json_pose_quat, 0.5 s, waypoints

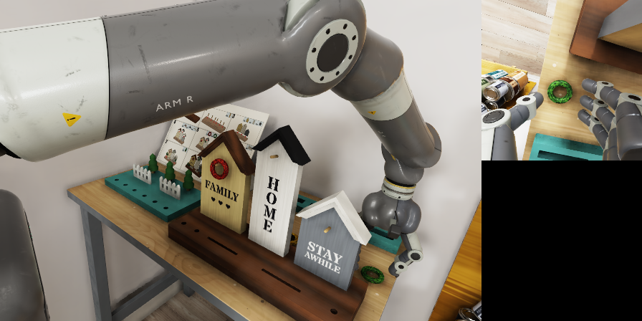R 776 -94 45, 0 0 -100, -46 89 0, 61, tips 0 -43 176, 30 41 178, 0 41 178, -30 41 178. Base. Camera 165 -315 492, 60 71 -38, 78 -62 8
{"arm": {"position": [0.776, -0.094, 0.045], "rotation": [0.001, -0.235, 0.972, 0.002], "gripper": 0.061, "thumb": [0.000, -0.043, 0.176], "index": [0.030, 0.041, 0.178], "middle": [0.000, 0.041, 0.178], "ring": [-0.030, 0.041, 0.178]}, "base": [0.000, 0.000, 0.000]}

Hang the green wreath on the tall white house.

{"arm": {"position": [0.777, -0.094, 0.017], "rotation": [0.001, -0.226, 0.974, 0.002], "gripper": 0.062, "thumb": [0.000, -0.044, 0.176], "ring": [-0.030, 0.042, 0.178]}}
